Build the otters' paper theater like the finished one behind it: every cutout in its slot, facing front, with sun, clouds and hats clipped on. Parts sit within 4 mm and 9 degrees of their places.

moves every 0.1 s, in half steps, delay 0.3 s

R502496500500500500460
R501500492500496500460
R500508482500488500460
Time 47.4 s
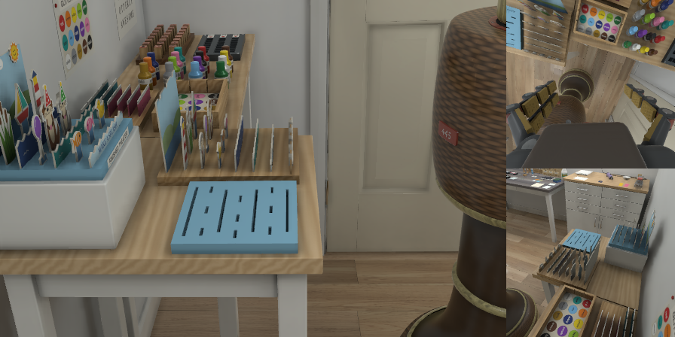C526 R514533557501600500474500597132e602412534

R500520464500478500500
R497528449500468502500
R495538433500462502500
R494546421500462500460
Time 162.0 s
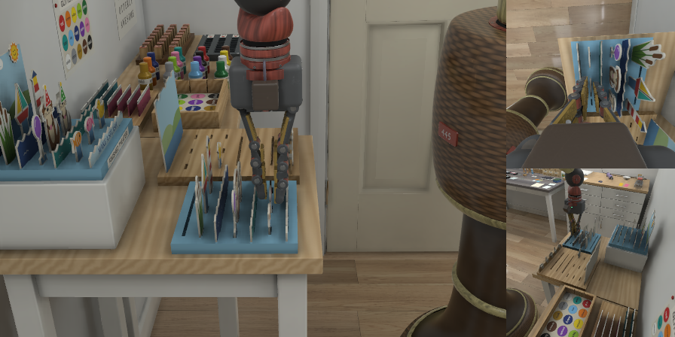C526 R504599446501600500400501506013e561449483

hold
R502480502
R502460504
R497436508
R494426519
R480430542
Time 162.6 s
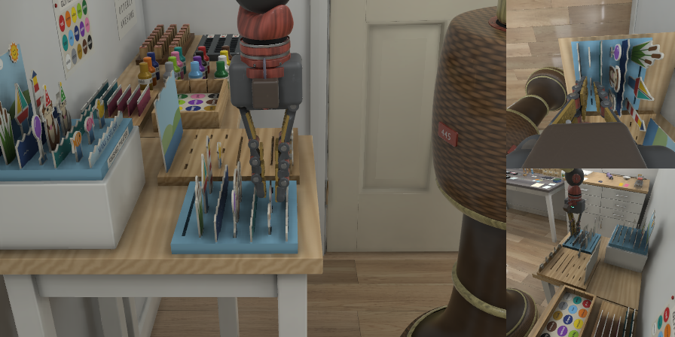C526 R504594446501600500400501506013e562447484

R467448567
R455474590
R448492599
R448504601
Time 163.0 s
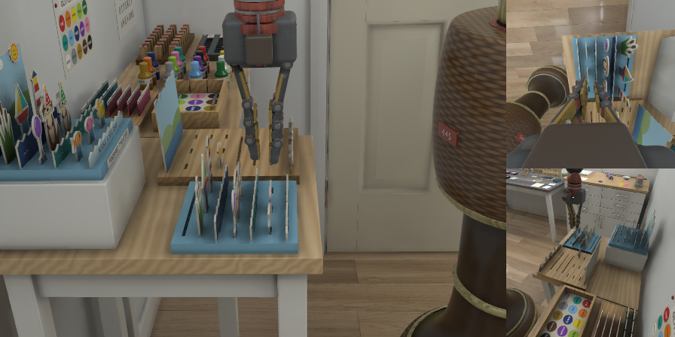C526 R500583455501600500400501506013e565440491

R450510597
R459518586
R467524571
R477526548
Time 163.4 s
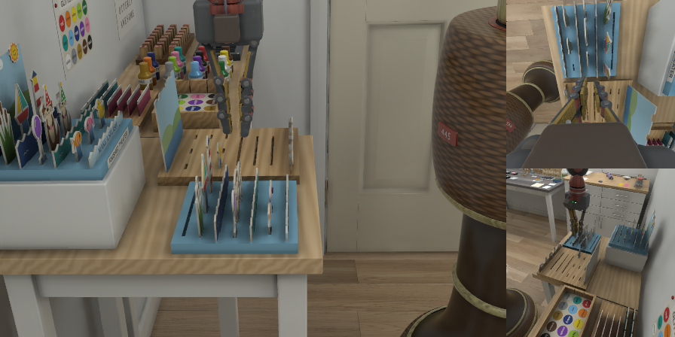C526 R490584473502600500400502506013e560440500

R487524527
R497520512
R500510504
R502502502
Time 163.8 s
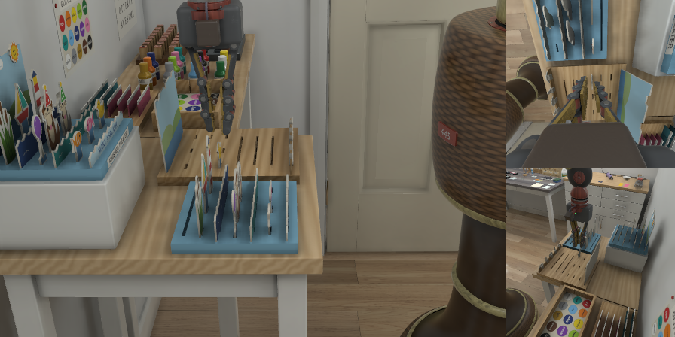C526 R485589483502600500400502506013e555444505

hold
hold
hold
R500510500
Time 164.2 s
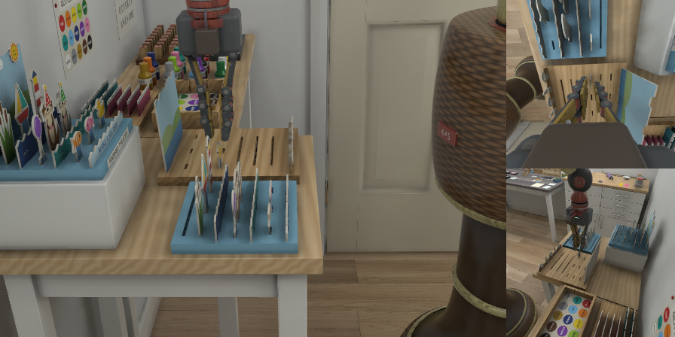C526 R485591483501600500400501506013e554445505

R500526500
R502534502
R502530502
R502518502
R502510502
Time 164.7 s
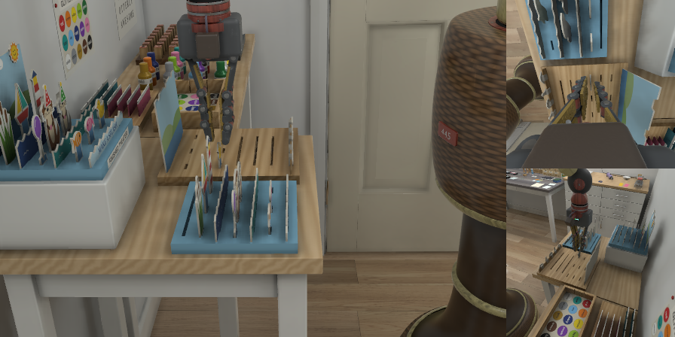C526 R485596483502600500400502506013e552448504

hold
hold
hold
R502498502500500500487
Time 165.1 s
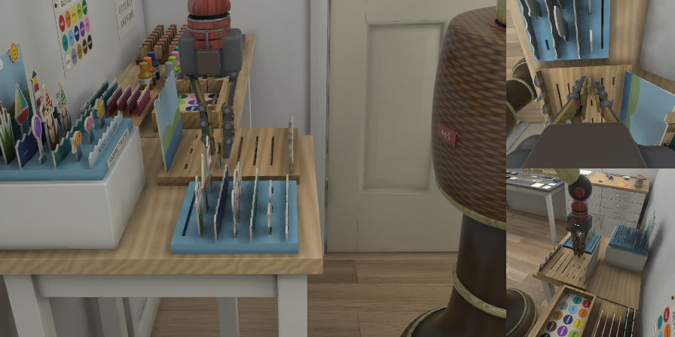C526 R485599483501600500400501506013e550450503

Re488500495
hold
R502496502
hold
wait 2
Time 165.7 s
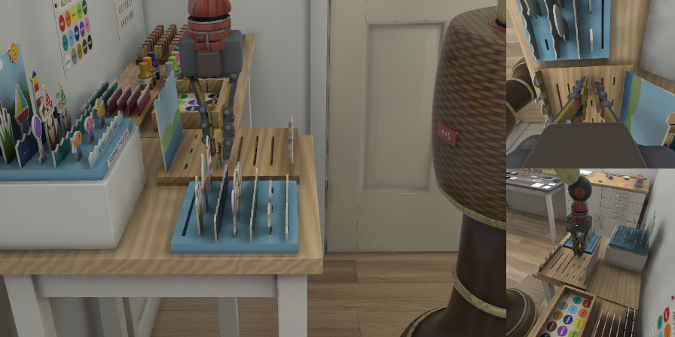C526 R485599483501600500400501506003e550449503

hold
hold
hold
R502480502
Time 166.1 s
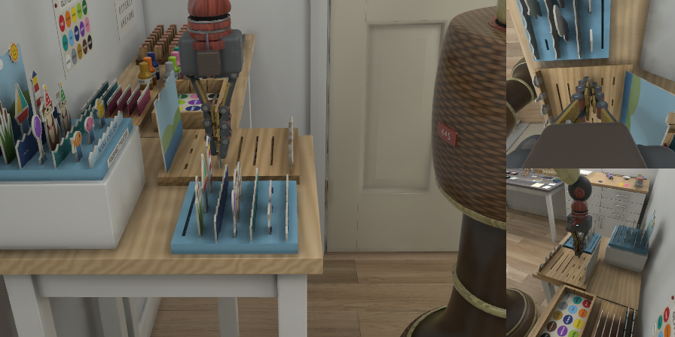C526 R485599483501600500400501506002e550449503

R504464500
R513446491
R526444477
R543452454
R561470436
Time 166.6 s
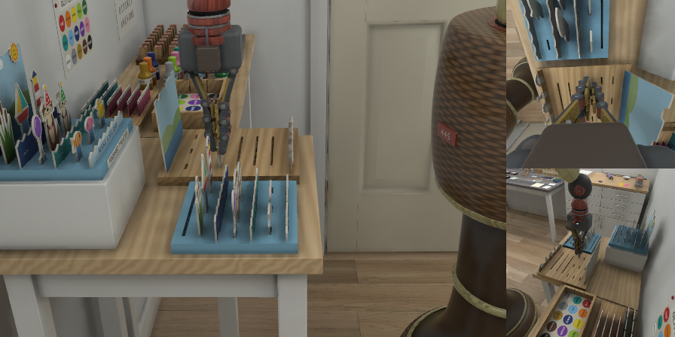C526 R486593483501600500400501506002e553446504

R570486427
R568496426
R556510439
R545522456
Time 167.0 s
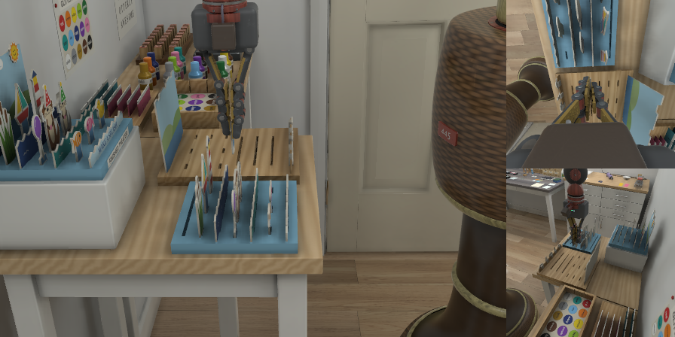C526 R496587471501600501400501506002e561440499

R525528476
R511526491
R502518500
R502508502
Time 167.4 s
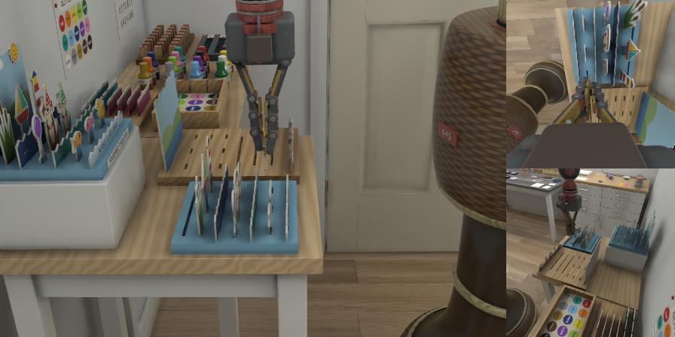C526 R505590461501600501400501506002e564441493

hold
R502498502
hold
hold
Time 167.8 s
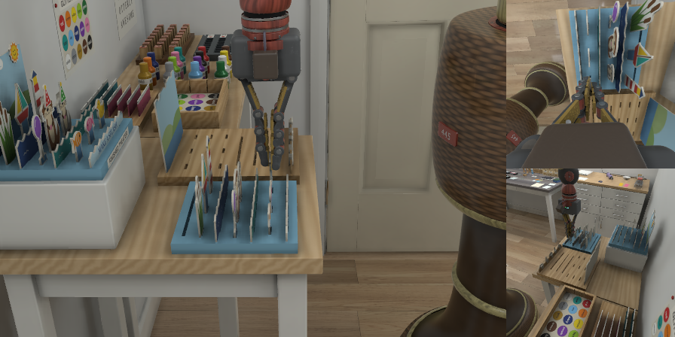C526 R505594461501600500400501506002e563442492

hold
R502500502
R502504502
R502508502
R502508502
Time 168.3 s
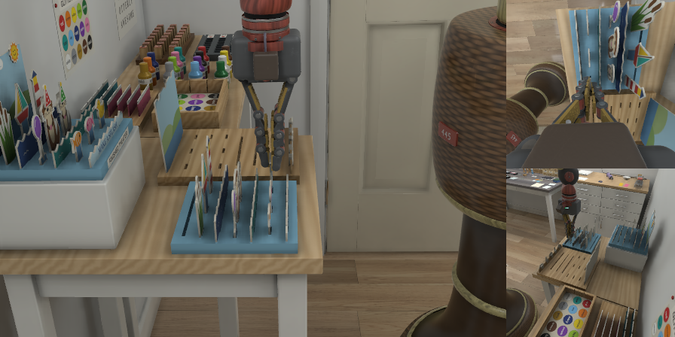C526 R505594461501600500400501506002e563442492

R502508502
R502508502
R502508502
R502506502
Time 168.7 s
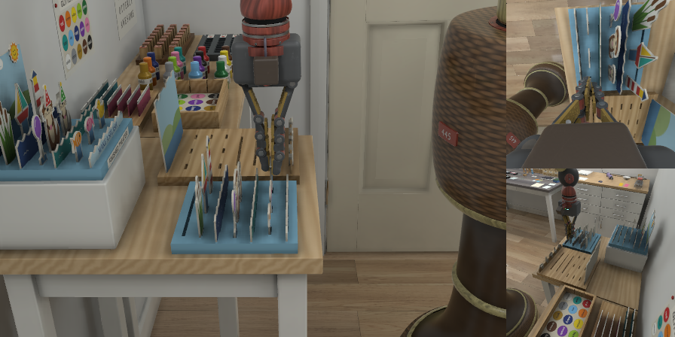C526 R505596461501600501400501506002e562444491

R502506502
R502504502
hold
hold
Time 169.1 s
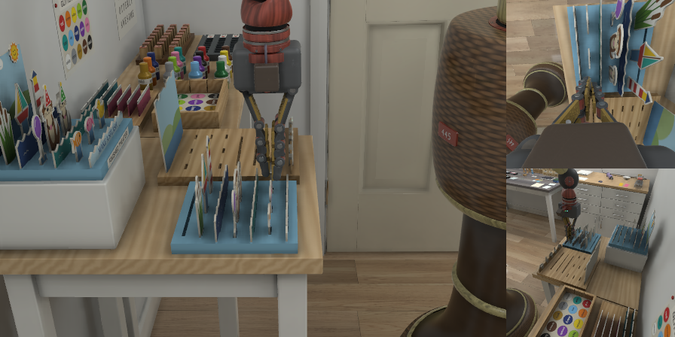C526 R505598461501600500400501506002e561445491

R502498502500500500510
R502498502500500500507
hold
hold
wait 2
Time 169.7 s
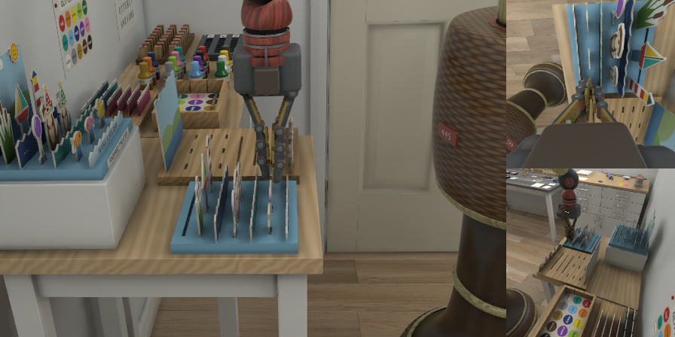C526 R505599461501600501400501506003e561445491

hold
hold
R500478504
R500458504500500500512
R491436511
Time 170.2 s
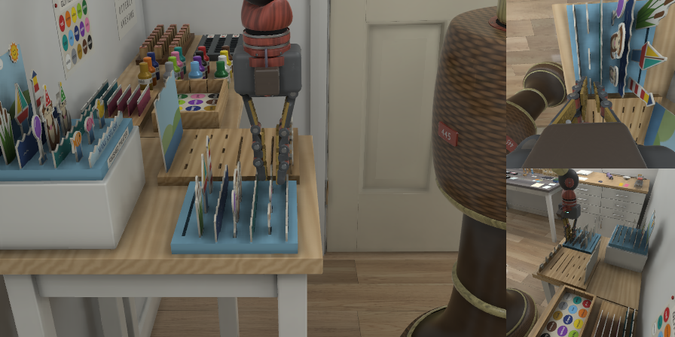C526 R505599461501600501400501506013e560445491

R482428522
R457430544
R439440562
R424450575500500500500
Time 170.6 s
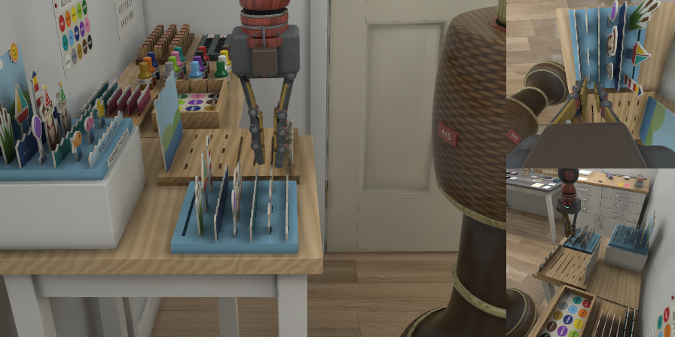C526 R503587463501600501400501506020e564440494

R422456577
R422456577
R426456579
R424456579
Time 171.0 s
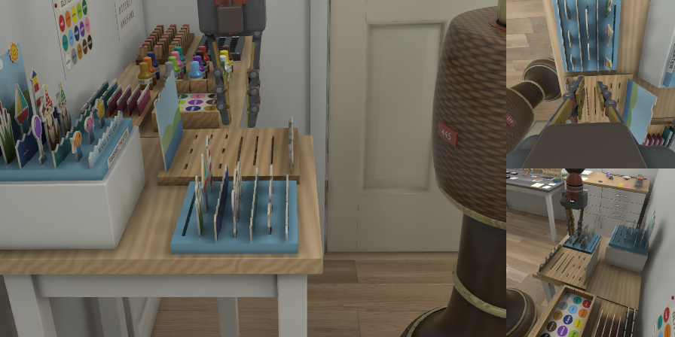C526 R488578477502600500400502506025e561437503

R426460577
R431470569
R442482560
R460500542
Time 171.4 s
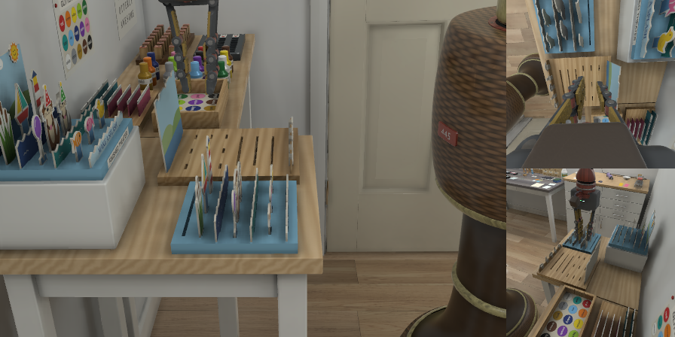C526 R474571491502600500400502505025e556438510

R477514524
R495518510
R500510502
R502502500
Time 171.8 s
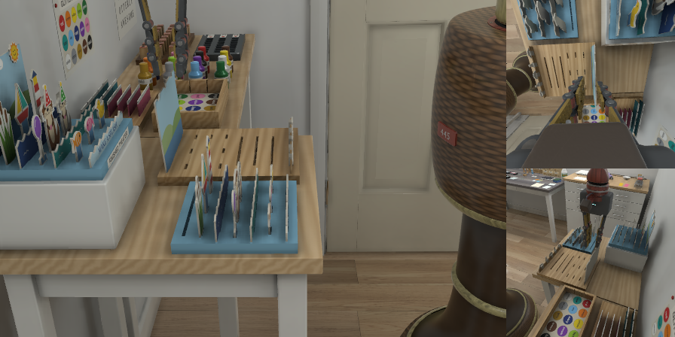C526 R465571500502600500400502505025e551442514

hold
hold
hold
hold
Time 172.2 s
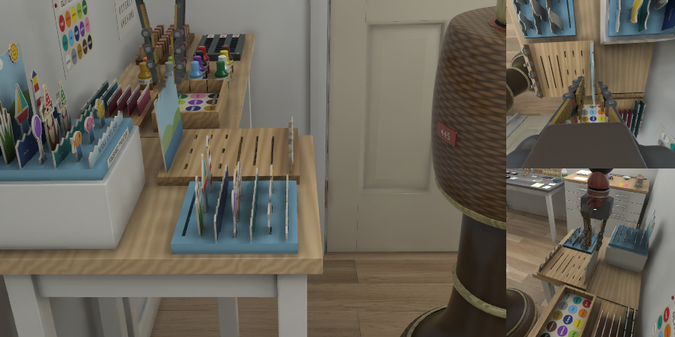C526 R464572500501600500400501506025e550443514

R502498500
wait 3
R504512500
R504526500
R504534500
R500528500
R500518500
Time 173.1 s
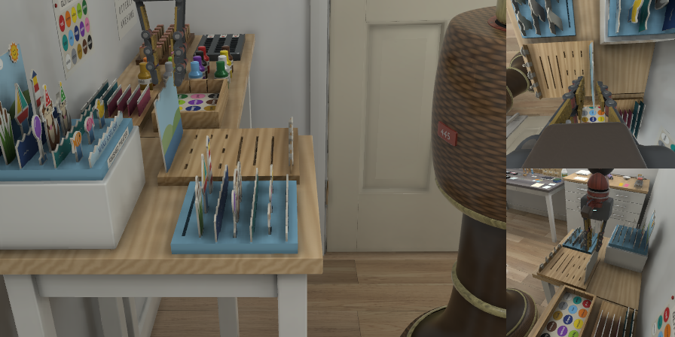C526 R465576500501600501400501506025e549444514

R502508502
R502500502
hold
R502498500500500500475
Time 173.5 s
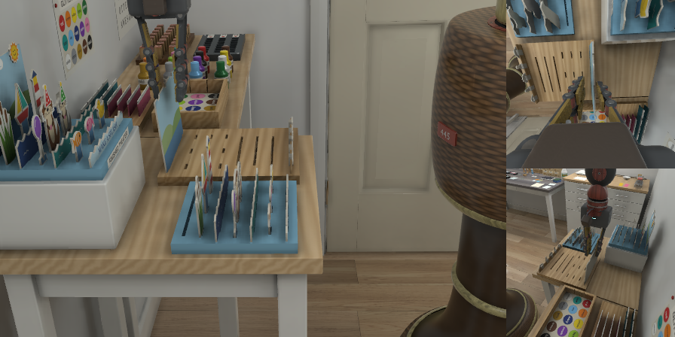C526 R464580500501600500400501506025e547447513

hold
hold
hold
hold
hold
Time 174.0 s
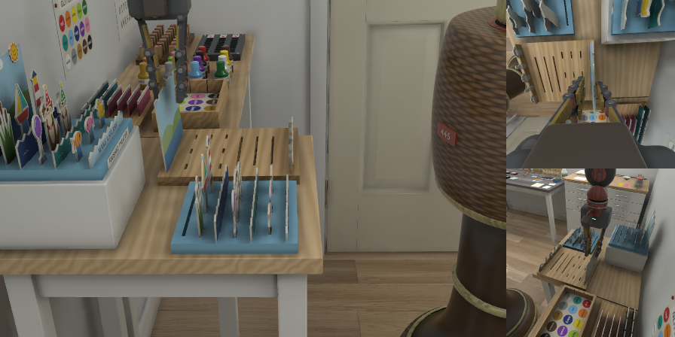C526 R464580500501600501400501506021e547447513

hold
hold
hold
hold
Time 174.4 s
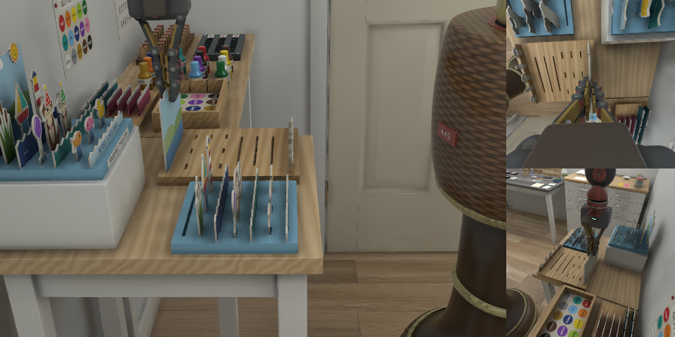C526 R465580500501600501400501506002e547447513

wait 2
R504478502
R504458496
R509442473
R514444443
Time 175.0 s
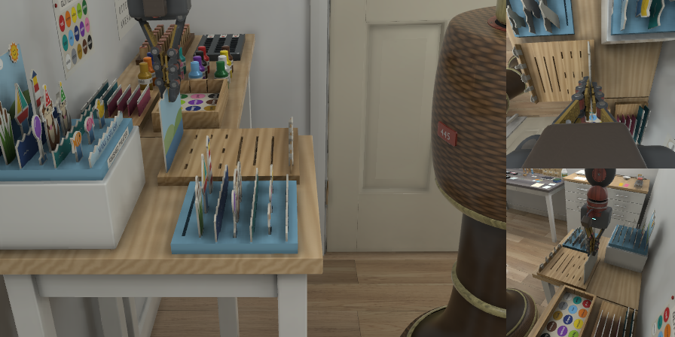C526 R465580500501600501400501505001e548446513

R521458412500500500500
R525474394
R526486384
R526492382
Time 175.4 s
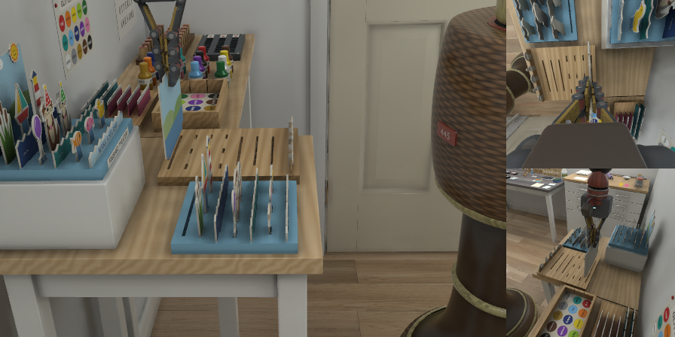C526 R466570493501600501400501506001e552442509

R528494384
R527498388
R524506398
R521516416
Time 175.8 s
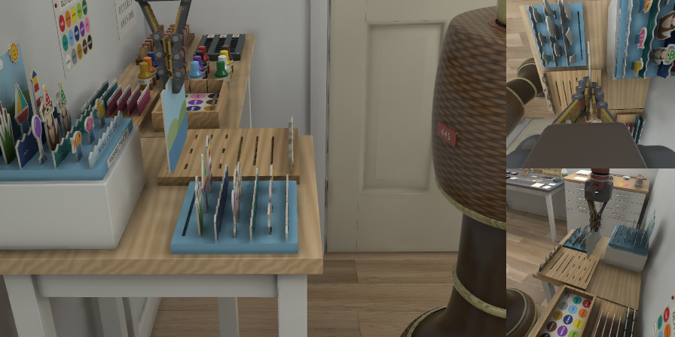C526 R471568469501600501400501506001e555442498

R514526445
R507528475
R505522494
R502510502
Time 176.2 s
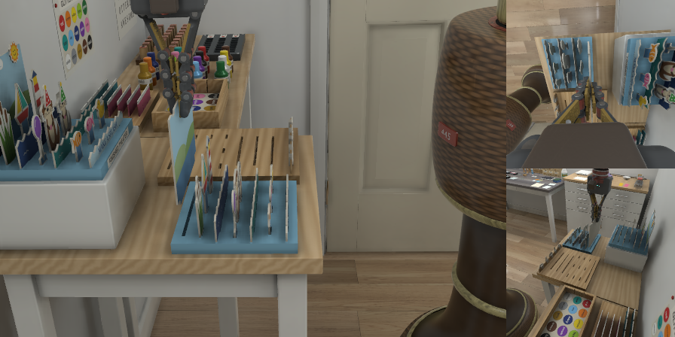C526 R475570449501600501400501506001e555446489

R502502502
hold
R502498502
hold
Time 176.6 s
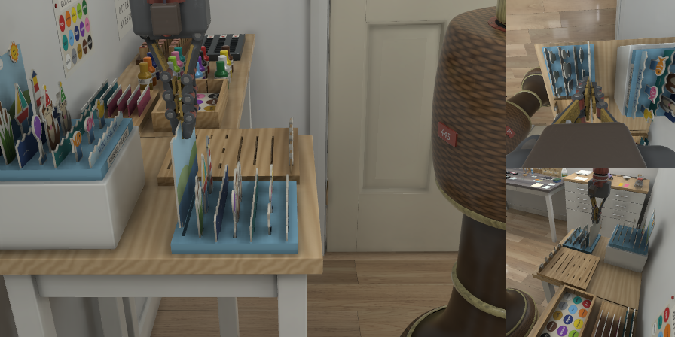C526 R476575447501600500400501506001e554448488

hold
hold
hold
R502494504
hold
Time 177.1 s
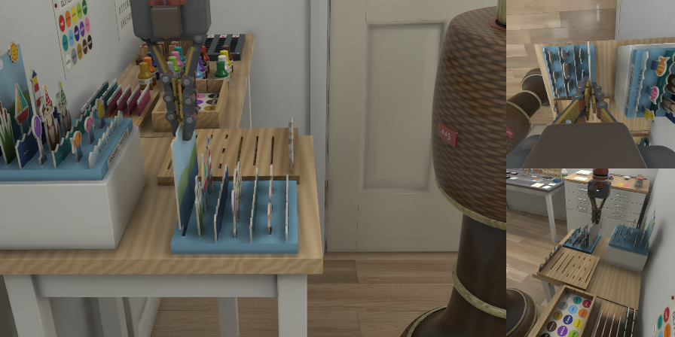C526 R476575447501600501400501506001e554448488

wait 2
R502500502
R502506502
R502508502
R502508502
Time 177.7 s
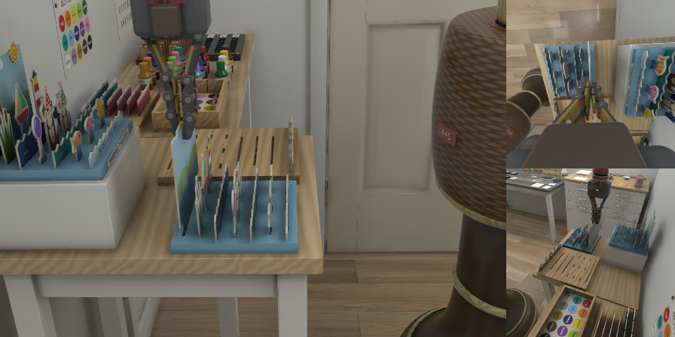C526 R476575447501600501400501506001e554448488

R502506502
R502508502
R502506502
R502506502
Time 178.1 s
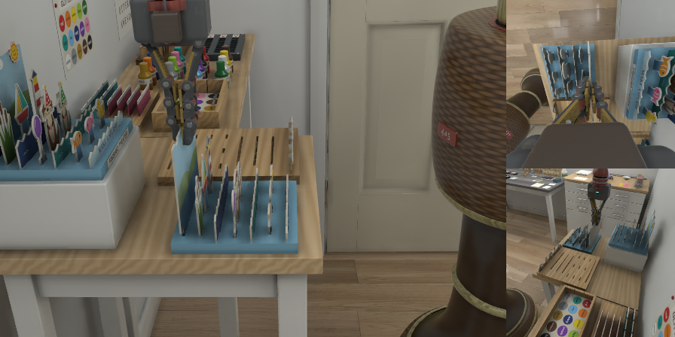C526 R476578447501600501400501506001e553449488

R502506502
R502504504
hold
hold
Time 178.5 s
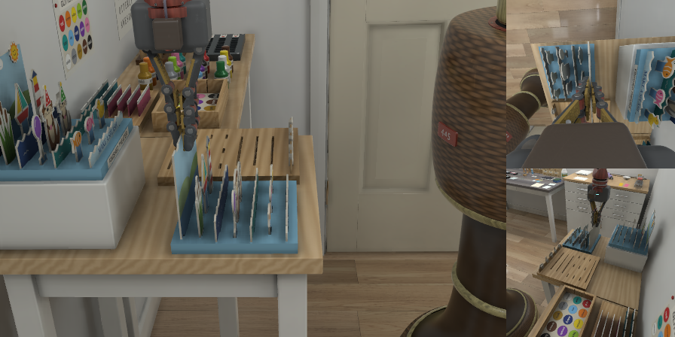C526 R476580447501600501400501506001e552450488

hold
R502498502500500500510
R502498502500500500503
hold
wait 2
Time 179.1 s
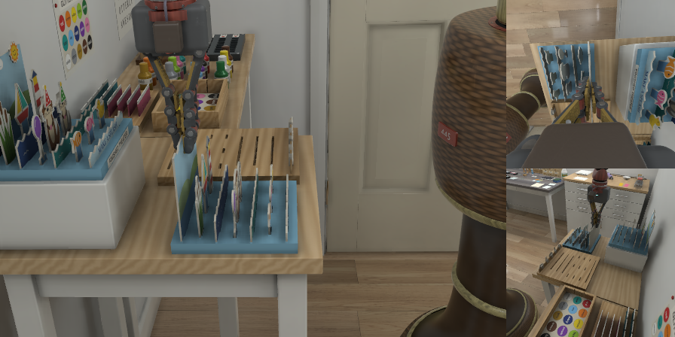C526 R476580447501600501400501506001e552450488

hold
hold
hold
hold
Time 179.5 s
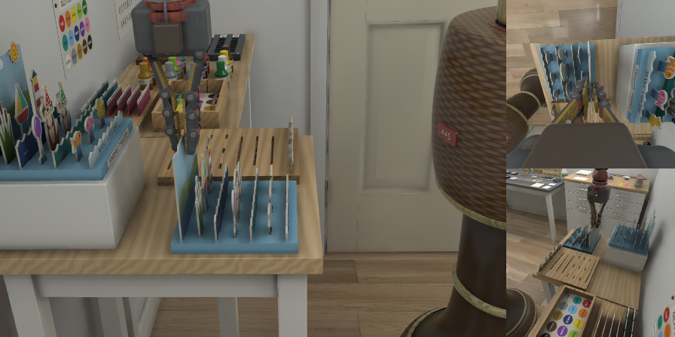C526 R476580448501600501400501506008e552450488

R502478502
R502458502500500500511
R504432504
R511428509
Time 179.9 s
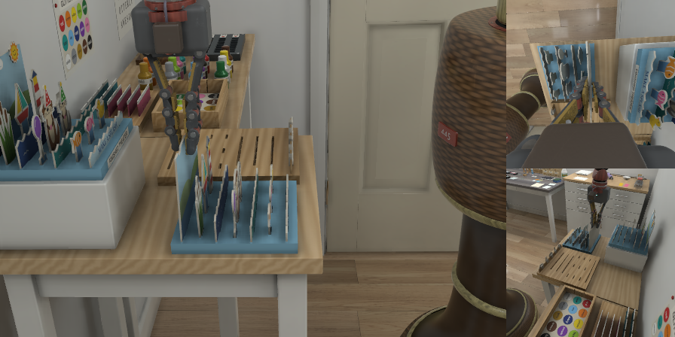C526 R476580448501600501400501506008e552450488

R528446525
R548476541
R569512557
R578532564
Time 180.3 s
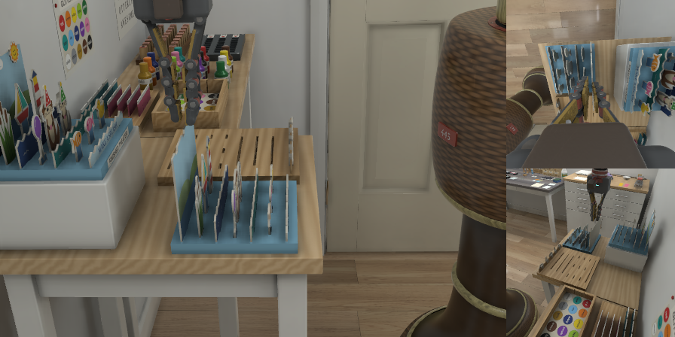C526 R479567450501600501400501506012e558443491

R585546571
R583546571
R583546571
R582548569
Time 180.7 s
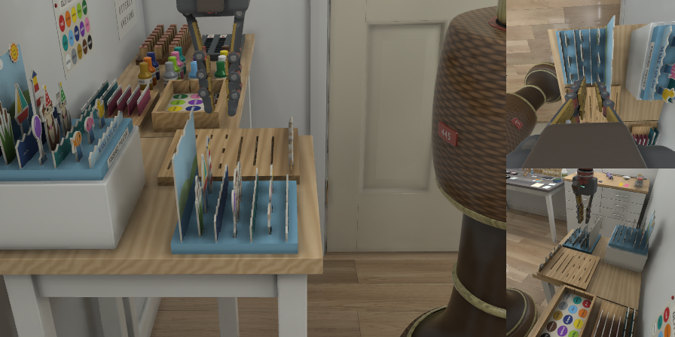C526 R492573461501600500400501506019e565436497

R572550560500500500500
R559550548
R539544532
R520536518
